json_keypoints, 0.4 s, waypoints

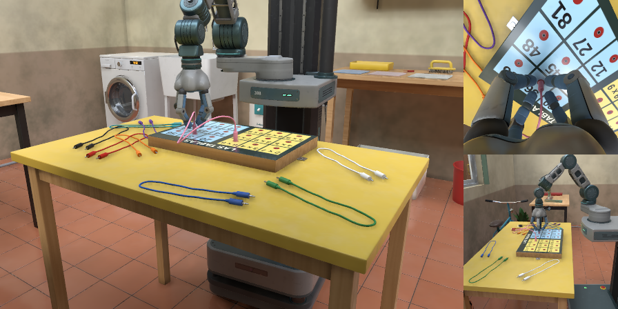R 466 -100 72, 0 1 -100, 11 99 1, 29, tips 0 -24 157, 23 0 157, 0 24 157, -24 0 157. Base. Camera 1471 548 349, -85 -44 -31, -46 89 -1
{"arm": {"points": [466.1, -101.3, 192.1, 463.6, -124.4, 71.8, 469.1, -75.8, 72.3], "thumb": [0.0, -23.9, 156.6], "index": [23.1, 0.0, 156.5], "middle": [0.0, 24.0, 156.9], "ring": [-23.9, 0.0, 156.9]}, "base": [0.0, 0.0, 0.000]}

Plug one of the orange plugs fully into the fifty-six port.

{"arm": {"points": [478.9, -111.3, 276.3, 470.4, -134.7, 156.2, 487.3, -86.7, 156.4], "thumb": [0.0, -25.2, 157.5], "index": [24.9, 0.0, 157.0], "middle": [0.0, 25.4, 157.5], "ring": [-25.5, 0.0, 157.3]}, "base": [0.1, 0.0, 0.001]}
